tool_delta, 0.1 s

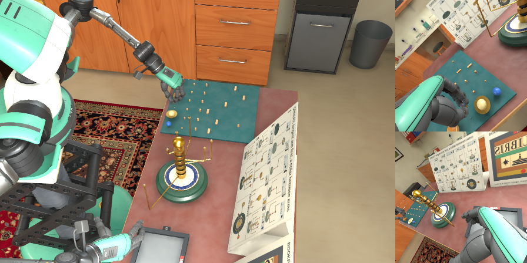R -233 946 519, -14 48 87, 96 27 1, 96, tips 15 -12 123, 21 106 124, 4 106 125, -13 107 122, -28 104 102. L -117 1037 1102, 1 100 0, -94 1 33, 4, tips 15 -37 124, 24 -53 125, 7 -57 125, -10 -40 61, -21 -40 55. Base. Camera 1869, -2 74 67, 100 2 0

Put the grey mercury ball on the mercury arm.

R500501500t500500500i500500500r500500500 L534488463500500511496t501487496i498507497m499508497r500499498l501500499 B500500500
